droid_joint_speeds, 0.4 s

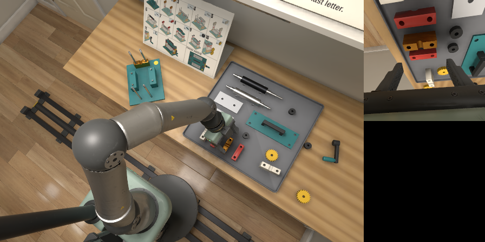R joints -10 23 -20 122 -34 39 -69, 449 -161 95, -3 -47 -88, 100 -6 0, 80. Torso joints 468. Base. Camera 266 -207 958, 17 27 -95, 54 -83 -14

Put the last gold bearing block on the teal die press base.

[-0.03, 0.04, -0.02, 0.09, -0.10, -0.14, 0.06, 0.27, 0.000, 0.000, 0.000, 0.000]
